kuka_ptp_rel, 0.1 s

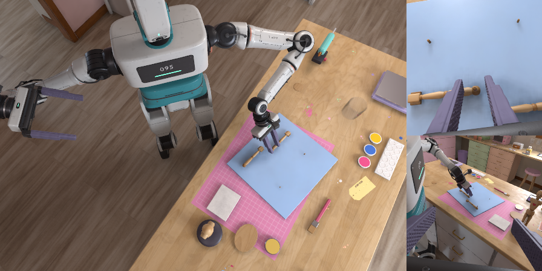R joints -10 72 61 109 -33 99 -34, 282 -316 474, 21 89 -41, 97 -23 -1, 128. L joints 46 76 -75 129 -150 75 95, 419 383 51, 46 27 -84, 51 -86 0, 36. Torso joints 376. Base. Camera 755 20 1208, -38 5 -92, 24 97 -5

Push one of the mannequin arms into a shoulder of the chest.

; hold
